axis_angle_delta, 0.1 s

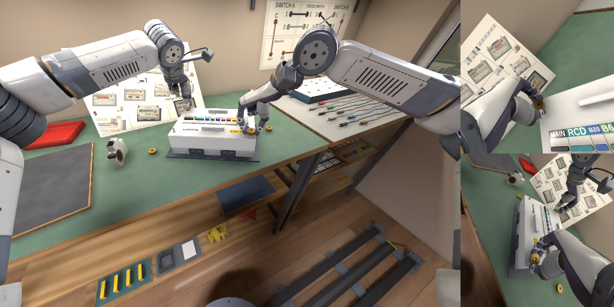R 509 -76 98, 0 -1 -100, 54 84 -1, 18, tips 14 28 124, 24 60 125, 6 62 126, -10 43 56, -22 41 51. L 685 136 98, 0 1 -100, -99 -13 0, 18, tips 16 -30 124, 23 -63 126, 7 -63 125, -10 -43 56, -22 -41 51. Base. Head -2 41. Camera 134 -3 337, 75 -3 -66, -4 -100 0

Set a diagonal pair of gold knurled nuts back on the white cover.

right position: 0.0 -0.1 -0.1; rotation: 0.00 0.00 -1.00 27.0; gripper: 0.2; thumb: 0.5 1.5 -0.4; index: -0.2 -1.0 -0.4; middle: 0.0 -0.5 -0.2; ring: 0.0 0.0 0.0; little: 0.0 0.0 0.0
left position: 0.0 -0.1 -0.1; rotation: -0.02 0.00 -1.00 26.5; gripper: 0.3; thumb: 0.0 -1.4 -0.4; index: -0.1 0.8 -0.2; middle: 0.0 0.6 -0.2; ring: 0.0 0.0 0.0; little: 0.0 0.0 0.0
base: 0.0 0.0 0.0
